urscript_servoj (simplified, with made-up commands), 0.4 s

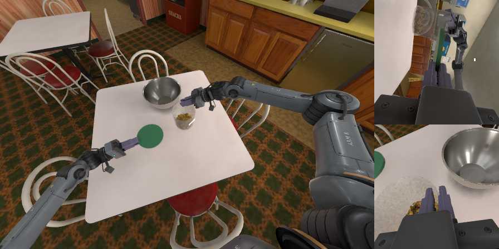R joints 82 59 -96 92 -23 16 71, 635 -211 949, 48 69 -54, 83 -55 3, 11. L joints 55 45 -79 79 -14 56 141, 541 86 919, 0 -100 0, 0 0 100, 7. Torso joints 445. Base. Head -26 60. Camera 220 -30 1482, 45 -22 -86, -44 -90 0
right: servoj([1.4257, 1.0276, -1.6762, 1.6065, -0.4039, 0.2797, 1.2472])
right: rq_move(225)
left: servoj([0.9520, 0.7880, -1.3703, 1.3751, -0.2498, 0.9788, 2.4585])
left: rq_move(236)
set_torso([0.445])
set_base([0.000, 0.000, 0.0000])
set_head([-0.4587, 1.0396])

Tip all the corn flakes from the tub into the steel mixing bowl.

right: servoj([1.6249, 1.0066, -1.6667, 1.6341, -0.5414, 0.1792, 1.1492])
right: rq_move(255)
left: servoj([0.9604, 0.7921, -1.3804, 1.3807, -0.2353, 0.9780, 2.4724])
left: rq_move(240)
set_torso([0.442])
set_base([0.000, 0.000, -0.0002])
